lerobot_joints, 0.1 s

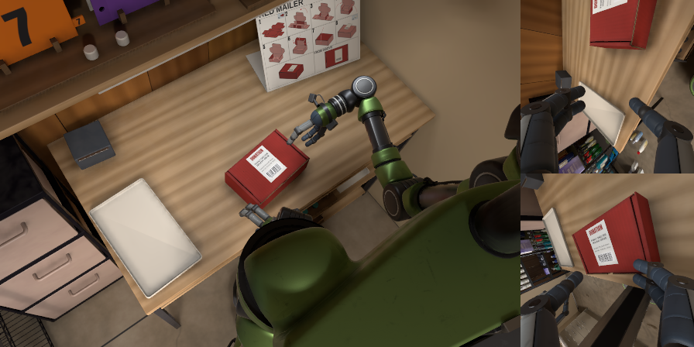R joints 8 13 84 79 -106 93, 520 -94 999, -7 61 -79, 10 -78 -61, 71, tips 0 -44 146, 12 44 146, -12 44 146. L joints -40 -29 138 -5 -106 62, 325 140 1006, 65 28 -71, -65 -28 -71, 62, tips 0 40 146, 12 -39 146, -12 -39 147. Torso joints 745. Base. Camera 20 336 2094, 36 -23 -90, -38 -92 8
{"right_j1.pos": 8.0, "right_j2.pos": 13.1, "right_j3.pos": 83.5, "right_j4.pos": 79.3, "right_j5.pos": -106.1, "right_j6.pos": 93.0, "right_grip.pos": 56, "right_thumb_x.pos": 0.0, "right_thumb_y.pos": -43.5, "right_thumb_z.pos": 145.6, "right_index_x.pos": 11.5, "right_index_y.pos": 44.5, "right_index_z.pos": 146.4, "right_middle_x.pos": -11.5, "right_middle_y.pos": 44.0, "right_middle_z.pos": 146.4, "left_j1.pos": -40.4, "left_j2.pos": -28.8, "left_j3.pos": 137.5, "left_j4.pos": -4.5, "left_j5.pos": -106.2, "left_j6.pos": 62.3, "left_grip.pos": 49, "left_thumb_x.pos": 0.0, "left_thumb_y.pos": 40.2, "left_thumb_z.pos": 145.6, "left_index_x.pos": 11.5, "left_index_y.pos": -39.0, "left_index_z.pos": 146.4, "left_middle_x.pos": -11.5, "left_middle_y.pos": -38.8, "left_middle_z.pos": 146.7, "t1.pos": 745.3, "forward.pos": 0.0, "left.pos": 0.0, "turn_left.pos": 0.0}

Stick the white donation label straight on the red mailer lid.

{"right_j1.pos": 14.2, "right_j2.pos": 16.2, "right_j3.pos": 82.4, "right_j4.pos": 80.2, "right_j5.pos": -110.9, "right_j6.pos": 94.2, "right_grip.pos": 56, "right_thumb_x.pos": 0.0, "right_thumb_y.pos": -43.8, "right_thumb_z.pos": 145.6, "right_index_x.pos": 11.5, "right_index_y.pos": 43.6, "right_index_z.pos": 146.4, "right_middle_x.pos": -11.5, "right_middle_y.pos": 44.0, "right_middle_z.pos": 146.3, "left_j1.pos": -40.4, "left_j2.pos": -28.7, "left_j3.pos": 138.1, "left_j4.pos": -4.6, "left_j5.pos": -106.8, "left_j6.pos": 62.2, "left_grip.pos": 49, "left_thumb_x.pos": 0.0, "left_thumb_y.pos": 40.5, "left_thumb_z.pos": 145.2, "left_index_x.pos": 11.5, "left_index_y.pos": -39.1, "left_index_z.pos": 146.3, "left_middle_x.pos": -11.5, "left_middle_y.pos": -39.2, "left_middle_z.pos": 146.7, "t1.pos": 745.3, "forward.pos": 0.0, "left.pos": -0.1, "turn_left.pos": 0.0}
